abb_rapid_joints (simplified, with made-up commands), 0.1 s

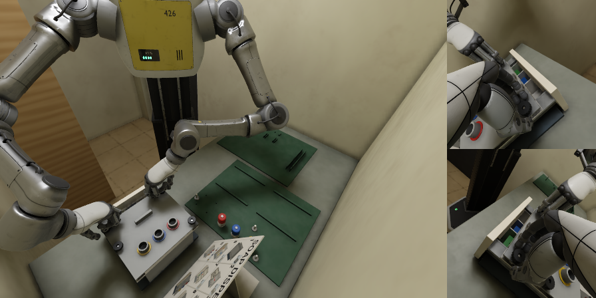R joints 49 44 -59 83 102 -83 -95, 569 -211 134, 1 0 -100, -71 70 -1, 33, tips 15 26 134, 26 75 135, 7 76 135, -11 43 71. L joints 35 30 -73 117 27 -60 26, 447 -46 133, -2 0 -100, -44 90 1, 33, tips 15 -26 134, 25 -76 136, 6 -75 136, -11 -43 71. Torso joints 927. Base. Camera 924 49 752, -72 18 -67, 19 98 6
T_ROB_R: MoveAbsJ [49.5,44.0,-58.8,83.5,102.3,-83.4,-95.5], v10, fine, tool0;
T_ROB_R: g_MoveTo 32.7;
T_ROB_R: Set_thumb [14.6,26.3,134.2];
T_ROB_R: Set_index [25.9,74.9,135.2];
T_ROB_R: Set_middle [7.0,75.5,135.4];
T_ROB_R: Set_ring [-10.7,43.4,71.1];
T_ROB_L: MoveAbsJ [35.2,30.1,-73.0,117.5,26.8,-60.4,26.1], v10, fine, tool0;
T_ROB_L: g_MoveTo 33.2;
T_ROB_L: Set_thumb [14.5,-25.8,133.9];
T_ROB_L: Set_index [25.4,-75.6,135.6];
T_ROB_L: Set_middle [6.3,-74.8,135.8];
T_ROB_L: Set_ring [-11.1,-43.3,71.0];
Set_torso [926.5];
Set_base [0.0,0.0,0.0];

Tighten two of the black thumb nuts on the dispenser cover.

T_ROB_R: MoveAbsJ [54.4,38.4,-63.5,78.2,99.9,-96.4,-115.4], v300, fine, tool0;
T_ROB_R: g_MoveTo 32.6;
T_ROB_R: Set_thumb [14.4,26.6,134.2];
T_ROB_R: Set_index [25.2,75.2,135.6];
T_ROB_R: Set_middle [7.0,75.6,135.3];
T_ROB_R: Set_ring [-10.7,43.3,70.4];
T_ROB_L: MoveAbsJ [24.9,21.7,-69.3,116.9,4.5,-75.8,46.1], v500, fine, tool0;
T_ROB_L: g_MoveTo 33.5;
T_ROB_L: Set_index [25.4,-75.9,135.6];
T_ROB_L: Set_middle [6.3,-74.9,135.8];
T_ROB_L: Set_ring [-11.1,-43.3,71.1];
Set_base [0.0,0.1,0.0];
